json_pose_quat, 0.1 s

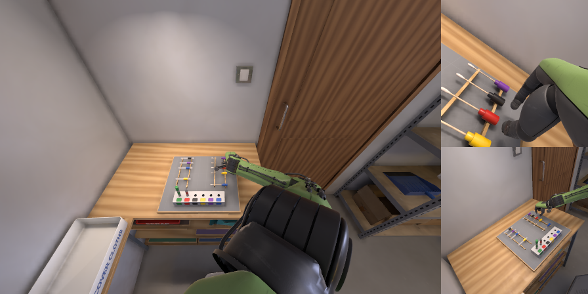R 421 -531 69, 13 -16 -98, 62 -76 20, 11, tips 15 28 125, 15 65 126, 7 44 74, -10 40 66. Base. Head -51 44. Camera 102 -64 759, 45 -56 -69, -78 -63 0
{"arm": {"position": [0.421, -0.531, 0.069], "rotation": [0.096, 0.937, 0.335, 0.036], "gripper": 0.011, "thumb": [0.015, 0.028, 0.125], "index": [0.015, 0.065, 0.126], "middle": [0.007, 0.044, 0.074], "ring": [-0.010, 0.040, 0.066]}, "base": [0.000, 0.000, 0.000], "head": [-0.888, 0.768]}

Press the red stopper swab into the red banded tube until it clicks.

{"arm": {"position": [0.425, -0.528, 0.068], "rotation": [0.097, 0.936, 0.336, 0.035], "index": [0.016, 0.065, 0.126]}}
